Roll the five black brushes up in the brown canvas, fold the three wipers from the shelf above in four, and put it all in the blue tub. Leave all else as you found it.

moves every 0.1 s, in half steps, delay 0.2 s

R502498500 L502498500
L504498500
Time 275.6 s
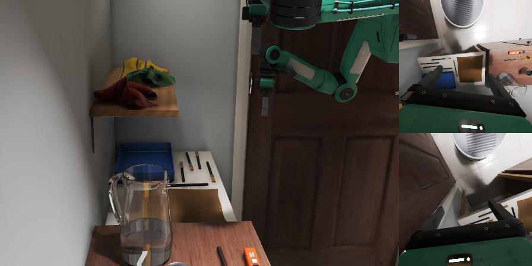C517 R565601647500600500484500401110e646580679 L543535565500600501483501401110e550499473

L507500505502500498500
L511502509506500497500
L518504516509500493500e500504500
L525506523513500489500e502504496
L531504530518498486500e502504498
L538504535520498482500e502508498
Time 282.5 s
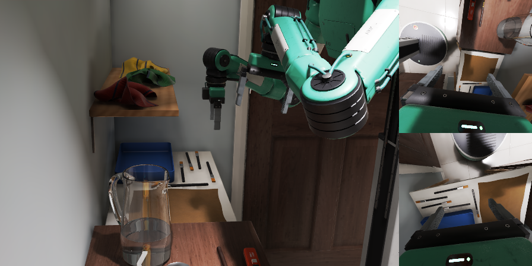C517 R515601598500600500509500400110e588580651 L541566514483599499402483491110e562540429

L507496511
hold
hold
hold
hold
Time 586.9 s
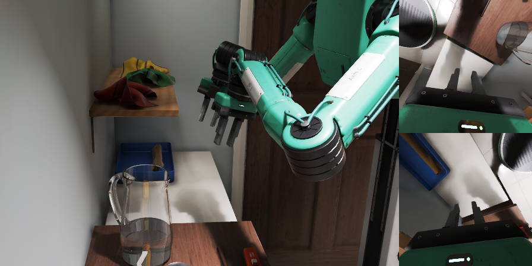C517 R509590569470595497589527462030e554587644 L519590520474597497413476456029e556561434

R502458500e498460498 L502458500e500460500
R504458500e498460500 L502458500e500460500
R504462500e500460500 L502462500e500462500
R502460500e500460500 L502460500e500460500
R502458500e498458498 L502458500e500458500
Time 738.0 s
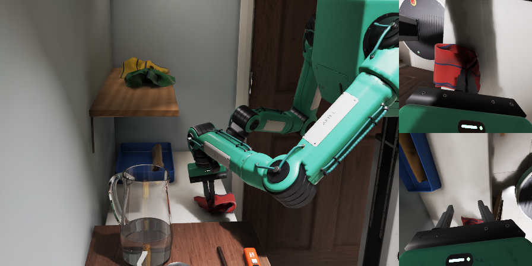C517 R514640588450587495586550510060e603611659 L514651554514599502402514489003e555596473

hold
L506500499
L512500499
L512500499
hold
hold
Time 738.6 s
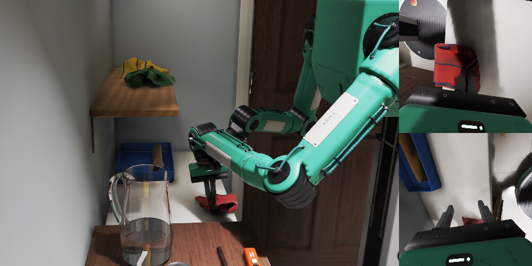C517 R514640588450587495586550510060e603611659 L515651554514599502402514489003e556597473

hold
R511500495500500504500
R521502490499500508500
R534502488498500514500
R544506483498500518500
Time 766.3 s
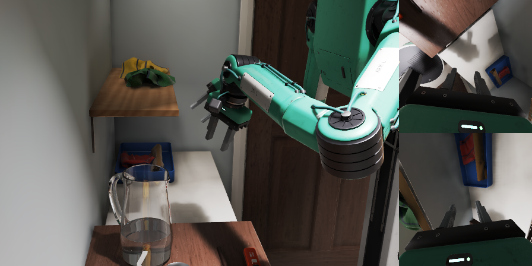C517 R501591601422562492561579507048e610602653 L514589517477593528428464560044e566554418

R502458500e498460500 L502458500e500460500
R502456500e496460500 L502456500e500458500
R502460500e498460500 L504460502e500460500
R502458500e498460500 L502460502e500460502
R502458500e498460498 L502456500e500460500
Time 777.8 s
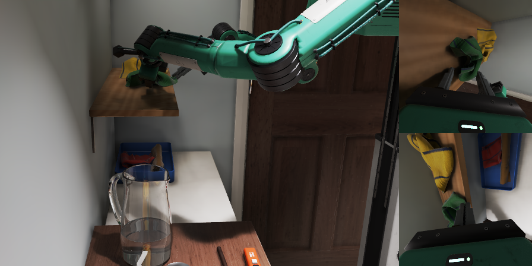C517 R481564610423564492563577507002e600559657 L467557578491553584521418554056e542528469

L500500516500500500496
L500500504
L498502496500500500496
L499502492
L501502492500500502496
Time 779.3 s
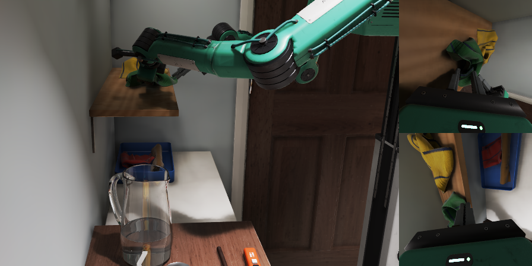C517 R481564610423564492563577507002e600559657 L465559581491553584521418554023e541528474

hold
L502498498502500500496
hold
L504498498500498500496
hold
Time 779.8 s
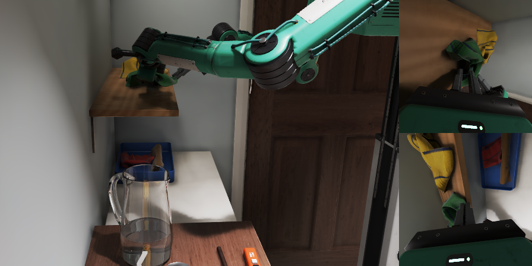C517 R481564610423564492563577507002e600559657 L465559581491553585521418553015e541528474

L502498498500500500497
hold
L502496500500500500497
hold
L502498498
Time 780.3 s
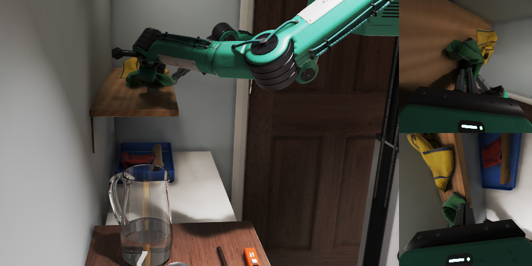C517 R481564610423564492563577507002e600559657 L465559581491553584520418554002e541529474

hold
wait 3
R504498498 L504494496498498498500
R504494498 L507490493496494496500
R502490496 L510484487497488492500
R505482495 L514482486495484489500
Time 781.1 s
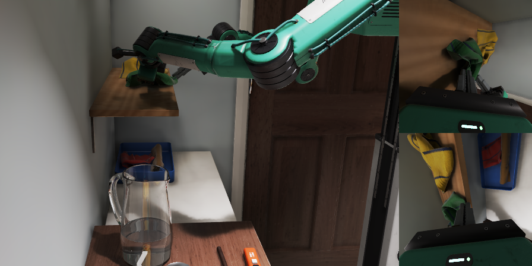C517 R481563610424564492564577507002e600559657 L465558581491554584518418555002e541528473

R505476495 L514478482494480485500
R505474495 L516474480492476483500
R505474495 L517474476490476481500e492474467
R505474495 L517474478490476481500
R504474496e485502490 L515474478490476481500
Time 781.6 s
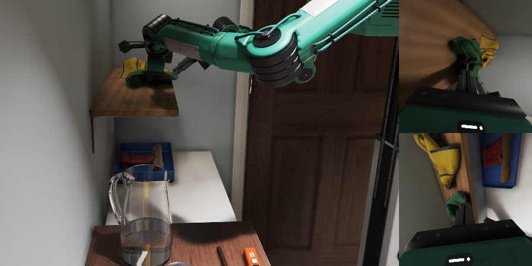C517 R481559609424564492564577507002e598558658 L468553577483561577497421561002e541525466

R507474495 L517474478492474483500
R507474491500502500500 L519474476492474485500
R505472489 L519474476491474487500
R506472487 L519474474493472491500
R508474485 L521476472493470493500
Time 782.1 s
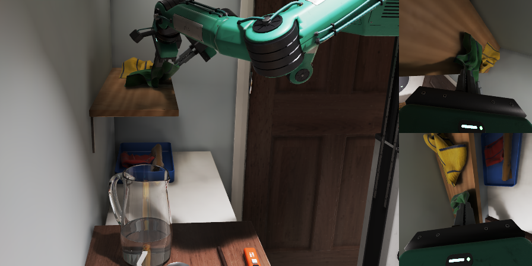C517 R482552607424564492564577506002e595559656 L472546571476571567470429564002e539519459

R508472483 L524476471492470497500
R508472481 L524476471494470501500
R509472479 L524478471494468501500
R509472477 L524478471494468501500
R507474479 L524476471494468501500
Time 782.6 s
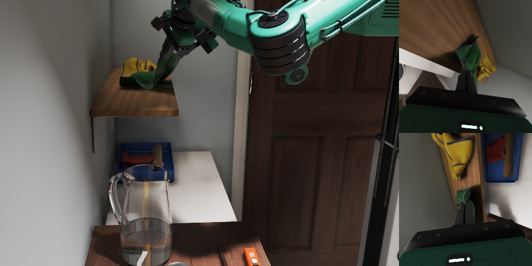C517 R484545603424564492564576506002e590559654 L477540563461575553450434557002e540517453

R506474481 L522476470494468501500
R509472479 L522478470492468501500
R509472479 L522478470492468503500
R509472477 L524476469496470504500
R511470473 L524474467498470504500
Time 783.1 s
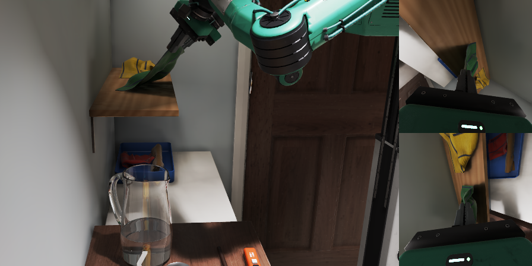C517 R485538597424564492564577506002e583559650 L483534555446577533436437543002e541517451

R512468467 L523474462499470506500
R512468463e468502462 L525474459501470508500
R513468457500498502500e469502458 L525472455503470510500
R513466455 L526472453503470512500
R515466455500500502500 L526472453505470513500
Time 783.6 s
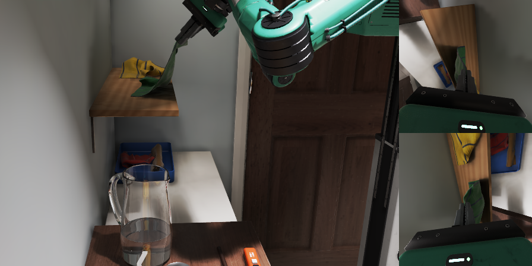C517 R487530589424564492564577506002e576560642 L489527545435574515430433524002e542517450

R515466455 L526470453505472513500
R516466454500500502500 L526472451505474513500
R514468451 L524474448505476513500
R516472450500500502500 L522476448503480510500
R516474448 L522476446503484506500
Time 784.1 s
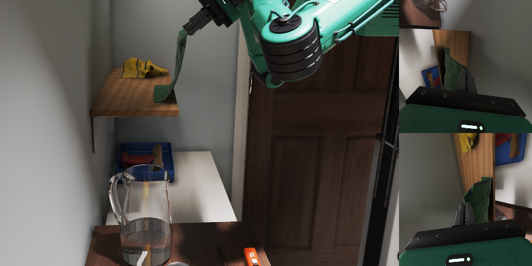C517 R491521577423563492562578506002e566559631 L495520531424565500435424503002e545519446

R516478448e478492445 L521480444502488504500
R516482446 L519482444
R516486452 L516484450500498502500
R513488459 L515488457
R509490471 L511492471
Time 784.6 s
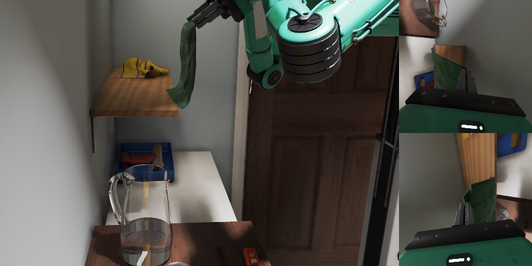C517 R495515562422562492562578506002e559557617 L500514516421561492439421494002e550518437

R508494481 L508494481
R505496493 L505496491500498500500
hold
hold
hold
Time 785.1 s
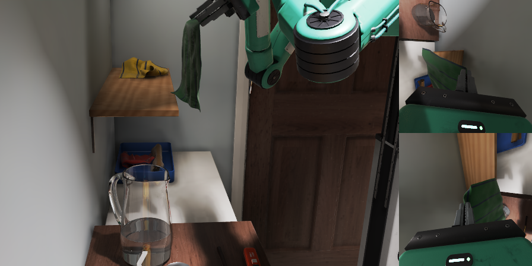C517 R496513555422562492562578506002e556555610 L502513509421561492439421494002e555516429

hold
hold
R504500504 L502498502
L502498504
hold
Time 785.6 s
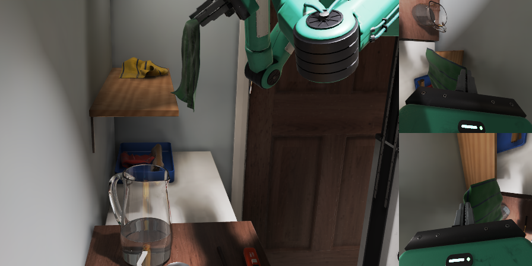C517 R496513555422562492562578506002e556555610 L502513509421561492439421494002e555516429

hold
hold
hold
L504498502
hold
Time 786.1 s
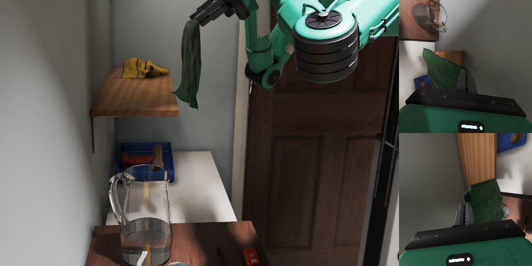C517 R496513556422562492562578506002e557555610 L501513509421561492439421494002e555516430

hold
hold
hold
hold
hold
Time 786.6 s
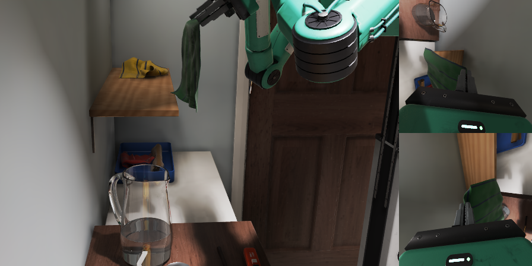C517 R496513556422562492562578506002e557555610 L502513509421561492439421494002e555516430

R510500503 L504500502
R518502502 L506502501
R522508503 L510508501500500498500
R522516503 L510516501
R520524502500500498500 L510526501500500496500
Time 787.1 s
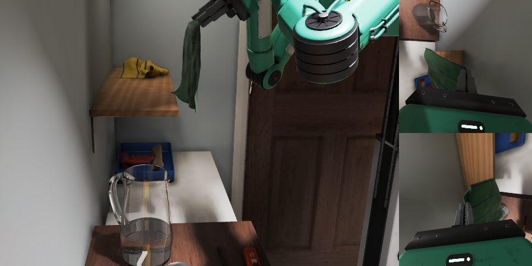C517 R498514556422562492562578506002e557556611 L502514509422561492439421493002e555516429

R518530502501500494500 L510532501501500494500
R510534501501500494500 L508534499501500494500
R502532500501500494500 L504532498501500494500
R500526502 L504526500
R500520502500500496500 L504520502500500496500
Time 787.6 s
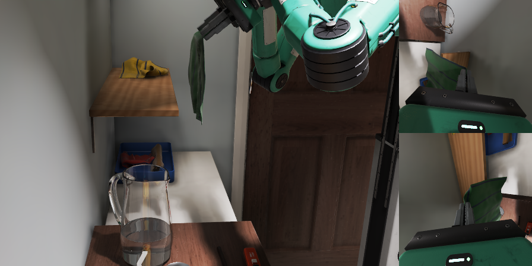C517 R502522556424565492565576507002e563559614 L504522509424565492435424493002e559519428

R502510502
hold
hold
L504498500
hold
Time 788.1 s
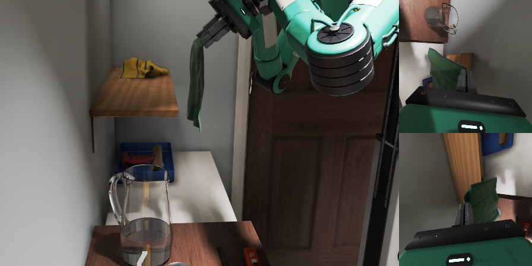C517 R501526556426567492567574507002e566560615 L504526509426567493433426493002e561521428

hold
L502498502
hold
hold
hold
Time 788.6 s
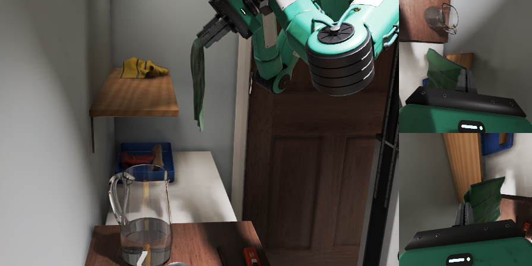C517 R502526556426567492567574507002e566560615 L504526509426567493433426493002e561521428

hold
hold
hold
hold
hold
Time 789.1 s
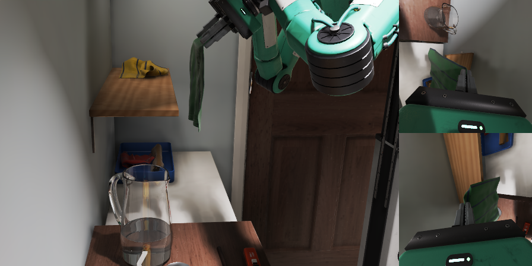C517 R502526556426567492567574507002e566560615 L504526509426567493433426493002e561521428

hold
hold
hold
hold
hold
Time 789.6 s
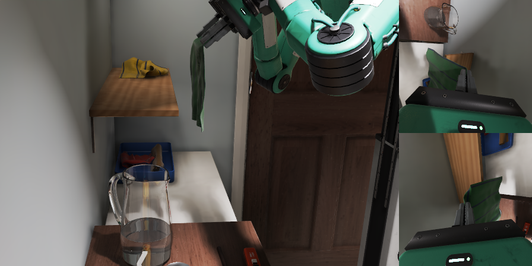C517 R502526556426567492567574507002e566560615 L504526509426567493433426493002e561521428

hold
hold
hold
hold
hold
